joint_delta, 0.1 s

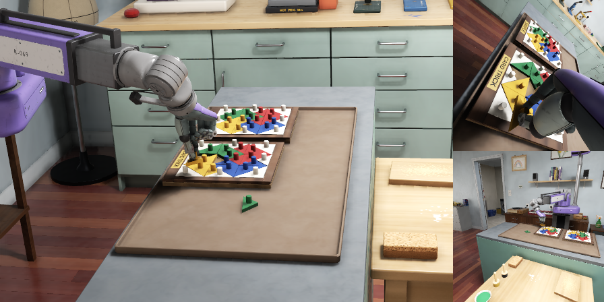R joints 35 86 89 35 -92 -103, 549 -231 80, 2 -5 -100, 41 91 -4, 0, tips 15 40 122, 16 62 122, 7 34 79, -8 29 68, -17 31 60. Torso joints 701. Base. Camera 631 -1771 688, -1 93 -37, 100 -2 -6

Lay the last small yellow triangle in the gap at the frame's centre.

R438502488491567542500t500509497i501494499m500499496r500500497l500500500 B500500500
